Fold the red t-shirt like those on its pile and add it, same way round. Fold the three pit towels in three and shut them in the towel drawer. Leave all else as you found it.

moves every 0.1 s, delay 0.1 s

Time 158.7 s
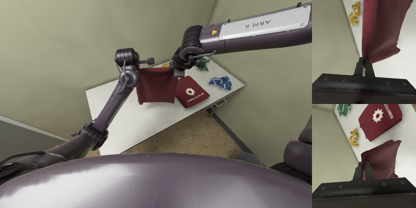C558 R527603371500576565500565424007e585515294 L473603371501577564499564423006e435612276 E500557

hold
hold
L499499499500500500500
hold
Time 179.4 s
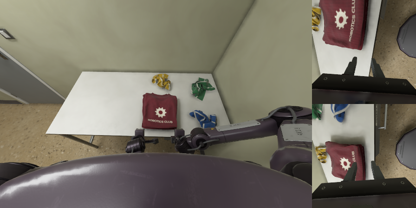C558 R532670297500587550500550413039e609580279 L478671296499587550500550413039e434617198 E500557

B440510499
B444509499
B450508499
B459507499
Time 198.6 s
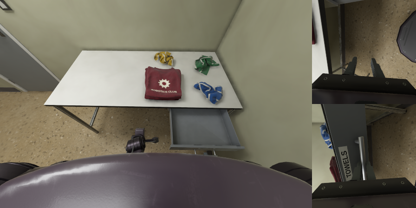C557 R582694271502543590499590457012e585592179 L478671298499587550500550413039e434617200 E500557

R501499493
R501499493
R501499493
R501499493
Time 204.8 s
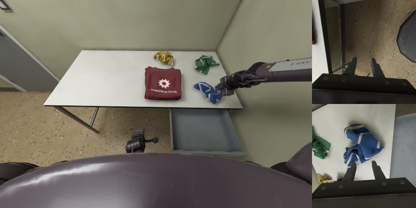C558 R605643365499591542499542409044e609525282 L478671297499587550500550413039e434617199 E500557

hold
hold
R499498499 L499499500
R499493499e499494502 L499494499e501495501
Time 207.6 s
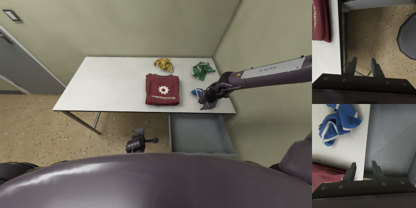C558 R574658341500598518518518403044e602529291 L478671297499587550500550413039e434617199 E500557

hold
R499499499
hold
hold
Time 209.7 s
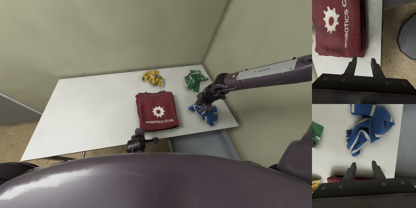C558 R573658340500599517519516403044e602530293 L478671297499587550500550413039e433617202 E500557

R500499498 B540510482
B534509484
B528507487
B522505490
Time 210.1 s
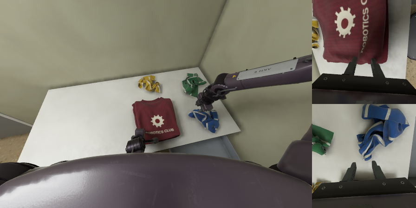C558 R573658339500599517519516403044e602530291 L478671297499587550500550413039e434617200 E500557

B515504493
hold
hold
hold
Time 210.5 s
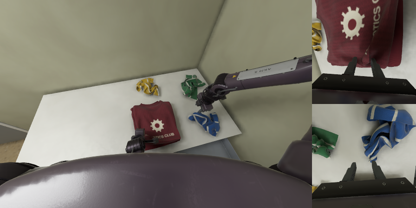C558 R573658339500599517519516403044e602530290 L478671296499587550500550413039e434617198 E500557

hold
hold
hold
hold
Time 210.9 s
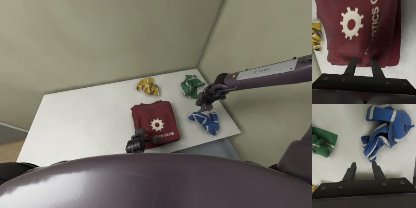C558 R573658340500599517519517403044e601531292 L478671298499587550500550413039e434617200 E500557

hold
hold
hold
hold
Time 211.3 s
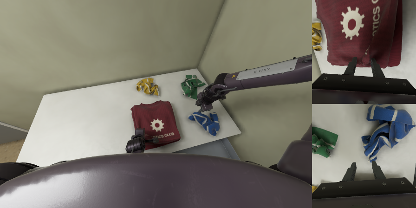C558 R573658340500599517519517403044e601530292 L478671297499587550500550413039e434617199 E500557

L500500497
L500500494
L500500492
L500500492
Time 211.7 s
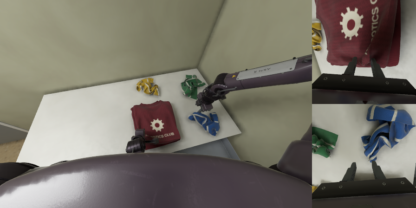C558 R573658340500599517519516403044e601530292 L478671296499587550500550413039e434616198 E500557

L500500493
L501500493
L501499492
L500499492
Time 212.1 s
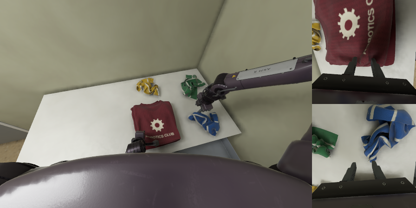C558 R573658340500599517519517403044e601530292 L479671293499587550500550413039e433615196 E500557

L500500493
L500500493
L500500493
L500500493
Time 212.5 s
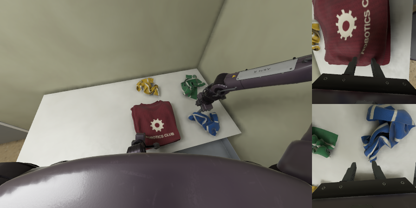C558 R573658340500599517519517403044e601530292 L479671290499587550500550413039e433614195 E500557

L500500495
hold
hold
hold
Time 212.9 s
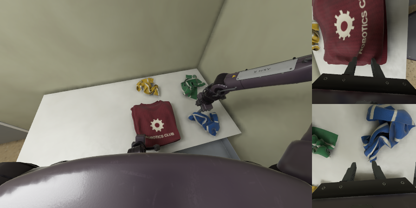C558 R573658340500599517519517403044e601530292 L480671289499587550500550413039e432614194 E500557

L500499497
L500500495
L500500494
L500500494
L501500494
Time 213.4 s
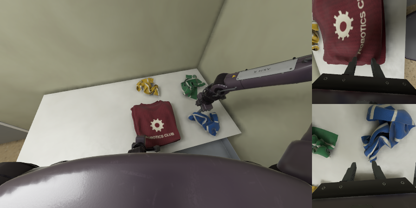C558 R573658340500599517519517403044e601530292 L480671287499587550500550413039e432613193 E500557

L501500494
L500500495
L500498495
L500490495
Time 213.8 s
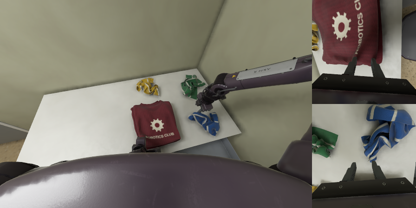C558 R573658340500599517519517403044e601530292 L481671285499587550500550413039e432612192 E500557

L499481496
L497479498500501501500e504501500
L497487499
hold
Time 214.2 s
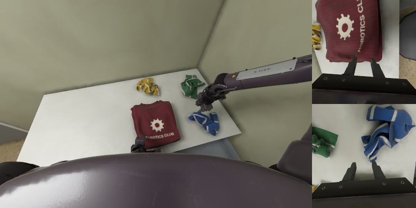C558 R573659340500599517519517403044e601531292 L480664284499587550499550413039e433612191 E500557

hold
hold
hold
Le493504507
Le487507514
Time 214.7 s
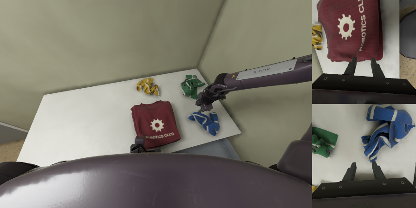C558 R573659340500599517519517403044e601530292 L480664284499587550499550413039e432612192 E500557

L499500499500500500503e486508516
L496495511500501500500e498508513
L491489526500502501500e501514524
L492490524500502501500e494515531
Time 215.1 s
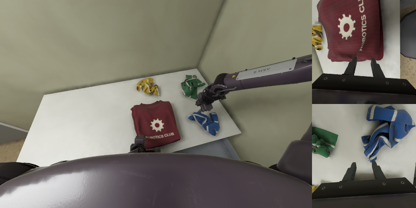C558 R573659340500599517519517403044e601531292 L479662288499587550498550413040e430617200 E500557

L496495511e488510526
Le487506520
L496497505500501500500
L491491521500502501500e501508521
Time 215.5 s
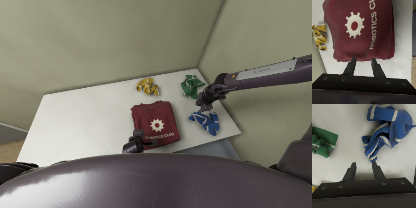C558 R573658340500599517519517403044e601530291 L478660293499587550496550414042e425619209 E500557

L488486533501502501503e507510524
L484486537501502501500e506507521
L480488535502503502500e498503514
L475489532503503501500e493498499
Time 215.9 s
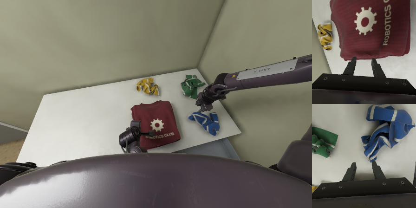C558 R573658340500599517519517403044e601530292 L473656305499586551493551414045e426622217 E500557

L472490530504502501500e503497483
L471490529505502501500
L471491530505502501500
L471491530505502502500
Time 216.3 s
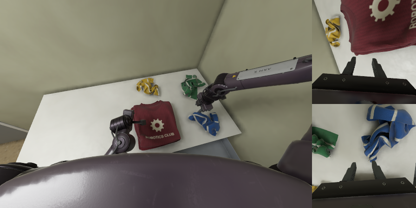C558 R573658340501599517519517403044e602530291 L460651321500583556488555418045e434622210 E500557

L471492530505502502500
L471491531505502501500
L477493524504502501500
L488497510
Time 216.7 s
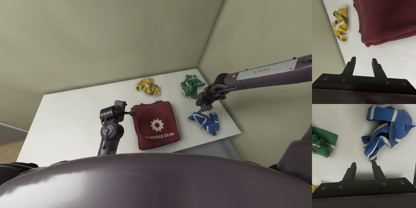C558 R573658340500599517519516403044e601530291 L447647335499579561484560422045e453623214 E500557

hold
L499499498
hold
R493498497501500500497
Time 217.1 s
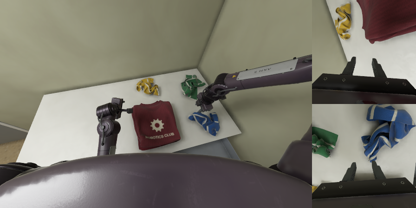C558 R573658340500599517519517403044e602530291 L445647336499579562483561423045e454623214 E500557

R479494491502499501500
R468491487502498502500e500500500
R465490485502498502500e502504500
R466491484503499502495e499503502
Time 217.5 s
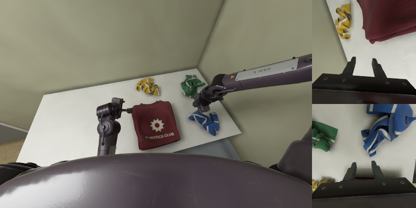C558 R563656336498598519520519404041e602530291 L445647336499578562483561423045e454623214 E500557

R467491485503499502500e495500504
R466491486503498502497
R465491486503498502500
R472492488502499502500
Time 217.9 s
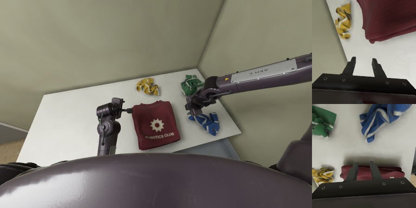C558 R548652330495597524522525406033e599530293 L445647337499578562483561423045e454623215 E500557

R486496493
hold
hold
hold
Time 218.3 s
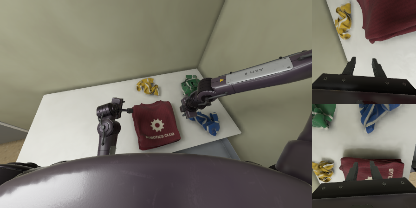C558 R543651327493597525522526406033e598529294 L446647337499578562483561423045e454623215 E500557

hold
hold
R500499499
R502498500
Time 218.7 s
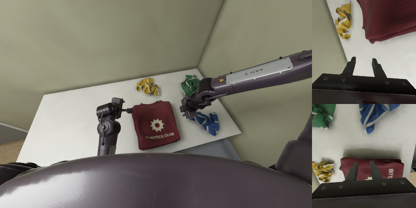C558 R543651327493597525522526406033e598529294 L446647337499578562483561423045e454623214 E500557

R505497502501500499500
R509496503502501499500
R513495504e511501492
R515494505502501499500e514502490
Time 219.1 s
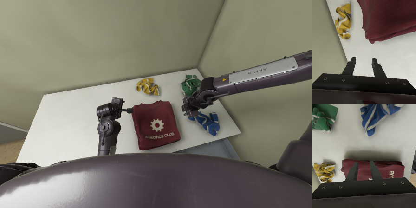C558 R547649329494596527521527406033e601529292 L446647336499578562483561423045e454623214 E500557

R518494506503502499500e514501489
R521493506503502499500e516501486
R524492506503502499500e518501483
R526492505504502499500e519502481
